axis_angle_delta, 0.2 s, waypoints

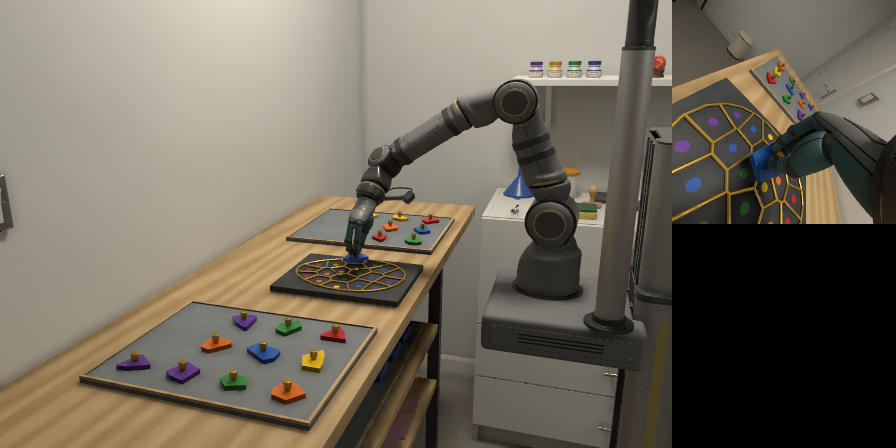R 458 139 77, 14 11 -98, 14 98 13, 4, tips 14 30 105, 20 47 105, 5 46 106. Base. Camera 29 1360 512, 35 -90 -28, -93 -36 -2

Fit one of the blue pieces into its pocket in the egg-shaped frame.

position: -2.2 5.1 -1.2; rotation: -0.06 -0.20 0.98 16.5; gripper: 0.0; thumb: 0.0 1.1 -0.4; index: -0.1 -0.4 -0.1; middle: 0.0 -0.7 -0.3
